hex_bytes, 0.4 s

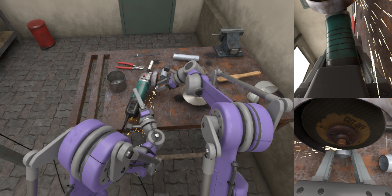R 46 650 548, -67 72 18, 28 2 96, 35. L -54 592 453, -36 -1 93, -2 100 1, 61. Camera 665, 0 80 60, 100 0 0

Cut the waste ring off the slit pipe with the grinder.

7FD7F9807800800800AED7FE7EC7F58007F77F45F3
